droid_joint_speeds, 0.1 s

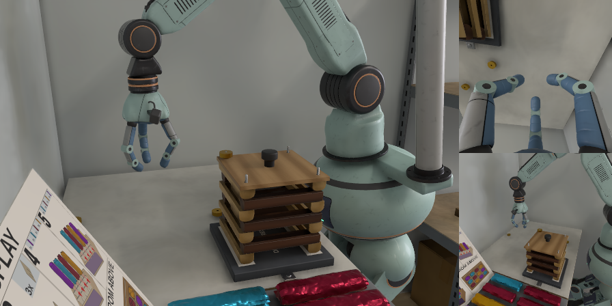R joints -7 21 97 -1 54 30, 479 59 166, -2 0 -100, 92 -39 -2, 44, tips 0 -30 146, 26 15 146, -26 15 146. Torso joints 248. Base. Camera 538 885 444, -26 -92 -31, -96 27 0

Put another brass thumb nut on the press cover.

[0.21, 0.63, -0.78, 0.05, 0.18, -0.99, 0.69, 0.000, 0.000, 0.000, 0.000, 0.000, 0.000, 0.000, 0.000, 0.000, 0.000, 0.000, 0.000, 0.00]
